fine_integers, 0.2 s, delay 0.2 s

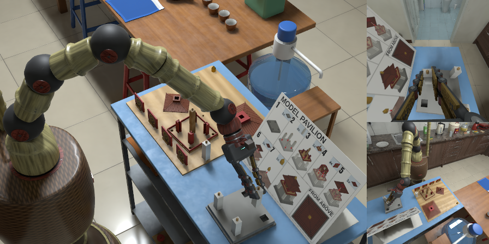R 634 -451 130, 12 -67 -73, -98 -17 0, 21. Camera 22 -1242 1507, 28 62 -73, 91 -42 -1
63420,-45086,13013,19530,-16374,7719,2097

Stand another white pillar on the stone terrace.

64680,-48948,11176,18365,-17233,7390,1309
